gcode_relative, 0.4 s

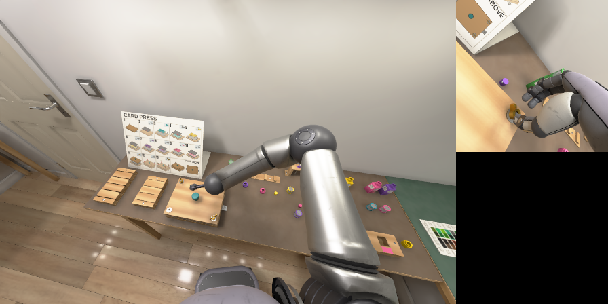R 471 -2 885, 0 0 -100, 96 -26 0, 20, tips 13 23 104, 20 55 105, 5 55 105, -8 34 56. Base. Head -5 49. Camera 129 -8 1493, 66 -6 -75, -9 -100 0

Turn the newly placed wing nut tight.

G91 G1 X-2.4 Y-0.7 Z-0.1 A0.1 B0.1 C50.2 S19.7
